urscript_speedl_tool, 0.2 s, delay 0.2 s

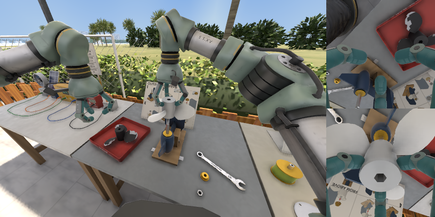R 22 207 386, 0 100 0, -92 0 38, 49, tips 0 -33 140, 27 17 138, -28 16 138. L -253 239 339, 0 100 0, -85 0 53, 42, tips 0 30 133, 25 -14 132, -25 -14 133. Base. Camera 535, 0 52 85, 100 0 0

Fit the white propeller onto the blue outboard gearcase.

speedl(in_tool([0.000, 0.000, 0.000, 0.00, 0.00, 0.00]), a=5) # right
rq_move(194) # right
set_thumb([0.000, 0.000, 0.000]) # right
set_index([0.000, 0.000, 0.000]) # right
set_middle([0.000, 0.000, 0.000]) # right
speedl(in_tool([0.000, 0.000, 0.000, 0.00, 0.00, 0.00]), a=5) # left
rq_move(180) # left
set_thumb([0.000, 0.000, 0.000]) # left
set_index([0.000, 0.000, 0.000]) # left
set_middle([0.000, 0.000, 0.000]) # left
set_base([0.000, 0.000, 0.00])
